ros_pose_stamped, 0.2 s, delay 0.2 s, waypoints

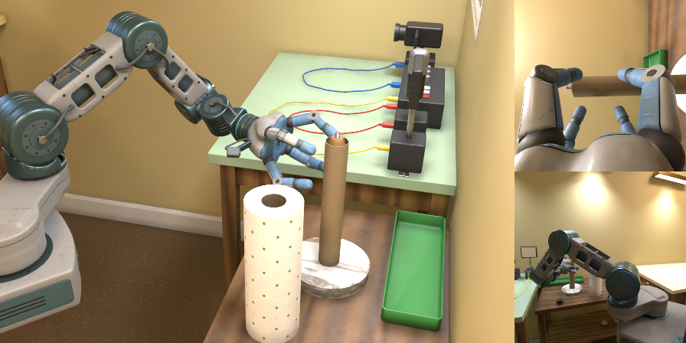R 628 -140 1018, 32 -95 -5, 66 26 -71, 87, tips 0 -53 157, 53 0 157, 0 53 158, -53 0 157. Base. Camera -3 -954 1592, 45 74 -51, 85 -52 0
pose: {position: {x: 0.6277, y: -0.1400, z: 1.0178}, orientation: {x: 0.165, y: 0.707, z: -0.585, w: 0.362}}
gripper: {position: 0.0869}
thumb: {thumb_x: 0.0000, thumb_y: -0.0528, thumb_z: 0.1571}
index: {index_x: 0.0531, index_y: 0.0000, index_z: 0.1572}
middle: {middle_x: 0.0000, middle_y: 0.0530, middle_z: 0.1576}
ring: {ring_x: -0.0527, ring_y: 0.0000, ring_z: 0.1573}
base: {forward: 0.0000, left: 0.0000, turn_left: 0.000}

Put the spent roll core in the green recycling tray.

pose: {position: {x: 0.6393, y: -0.1718, z: 1.0158}, orientation: {x: 0.164, y: 0.707, z: -0.585, w: 0.363}}
gripper: {position: 0.0848}
thumb: {thumb_x: 0.0000, thumb_y: -0.0510, thumb_z: 0.1571}
index: {index_x: 0.0522, index_y: 0.0000, index_z: 0.1572}
middle: {middle_x: 0.0000, middle_y: 0.0521, middle_z: 0.1576}
ring: {ring_x: -0.0519, ring_y: 0.0000, ring_z: 0.1572}
base: {forward: 0.0002, left: 0.0000, turn_left: 0.000}
